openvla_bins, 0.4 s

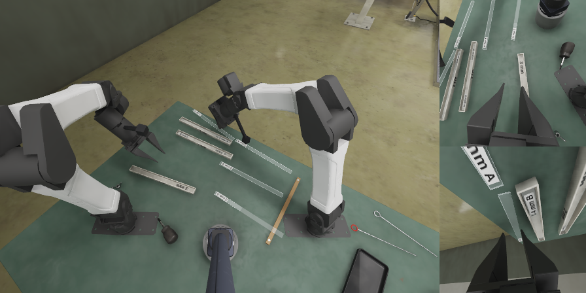R 13 -90 798, -42 12 90, -70 59 -41, 31. L -193 29 601, 55 61 57, -57 77 -29, 32. Camera 1435, 0 -58 -82

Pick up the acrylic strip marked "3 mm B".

127 127 129 128 129 127 108 125 130 125 117 116 117 108
